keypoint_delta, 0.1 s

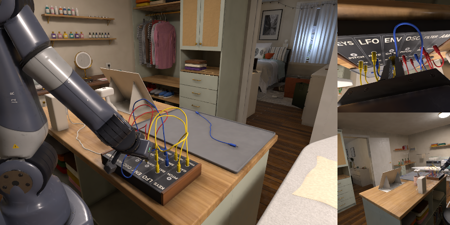R -83 381 609, 25 74 62, -92 0 38, 11. Base. Camera 470, 0 34 94, 100 1 0

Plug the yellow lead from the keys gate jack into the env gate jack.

R501499500490500505510501497 B500500500
